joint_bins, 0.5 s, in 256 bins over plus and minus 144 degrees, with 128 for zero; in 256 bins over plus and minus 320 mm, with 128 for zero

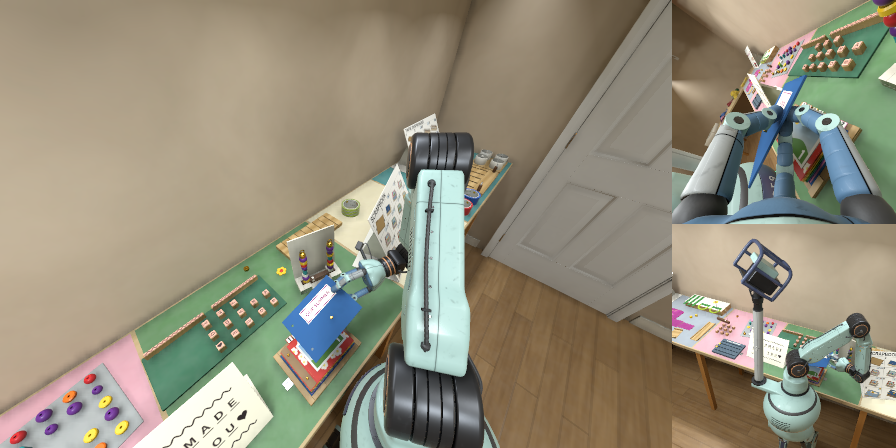R joints 60 45 126 55 88 -8, 268 -105 169, 40 90 -17, 8 -22 -97, 0, tips 0 -9 147, 6 4 146, -5 5 146. Torso joints 302. Base. Camera 28 149 741, 51 -54 -67, -73 -69 0

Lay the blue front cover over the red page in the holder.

128 134 126 127 125 127 11 128 128 128 128 128 128 128 128 128 128 128 128 128
